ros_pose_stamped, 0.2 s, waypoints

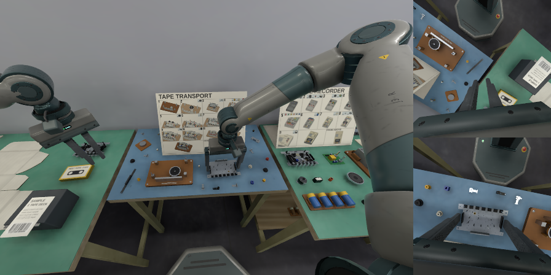R 483 -104 29, 0 0 -100, -3 100 0, 128. L 458 360 171, 0 0 -100, -69 72 0, 23. Base. Camera 137 -4 559, 71 -5 -70, -7 -100 0
right_pose: {position: {x: 0.4827, y: -0.1038, z: 0.0294}, orientation: {x: 0.016, y: -1.000, z: 0.002, w: 0.002}}
right_gripper: {position: 0.1280}
left_pose: {position: {x: 0.4582, y: 0.3601, z: 0.1706}, orientation: {x: -0.371, y: 0.928, z: 0.000, w: 0.001}}
left_gripper: {position: 0.0233}
base: {forward: 0.0000, left: 0.0000, turn_left: 0.000}

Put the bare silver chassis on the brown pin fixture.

right_pose: {position: {x: 0.4830, y: -0.1041, z: 0.0252}, orientation: {x: 0.016, y: -1.000, z: 0.002, w: 0.001}}
left_pose: {position: {x: 0.4580, y: 0.3602, z: 0.1707}, orientation: {x: -0.371, y: 0.928, z: 0.000, w: 0.001}}
